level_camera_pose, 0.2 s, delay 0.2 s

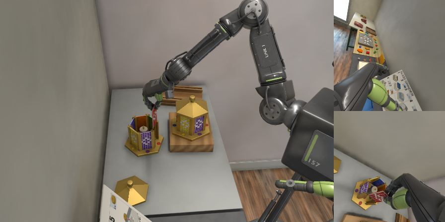R -50 763 918, 5 99 15, -98 2 20, 0, tips 15 38 125, 24 55 125, 6 53 126, -10 42 56, -22 42 51. L 227 508 301, -92 38 7, 1 -16 99, 96, tips 15 12 123, 21 -106 124, 4 -106 125, -13 -107 122, -28 -104 102. Base. Camera 985, 0 65 76, 100 0 0
R488691480505599515402502520000t500500500i500500500m500500500r500500500l500500500 L557627325408538507501484599096t500500500i500500500m500500500r500500500l500500500 B500500500

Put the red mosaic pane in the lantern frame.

R488694480505599515402502519000t500510497i498496498m500494497l501499501
